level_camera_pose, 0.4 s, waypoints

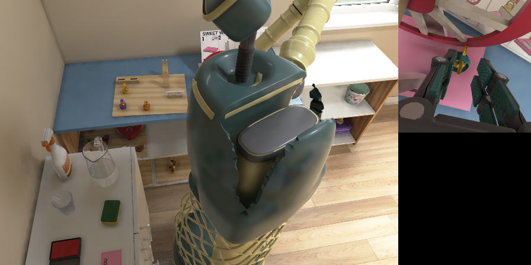R 211 1100 1364, -21 87 46, 91 0 41, 34. Base. Camera 1230, 2 76 65, 100 -3 0
R553775591479587546591500541034 B500500500

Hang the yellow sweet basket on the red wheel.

R562746585464586535569500572034
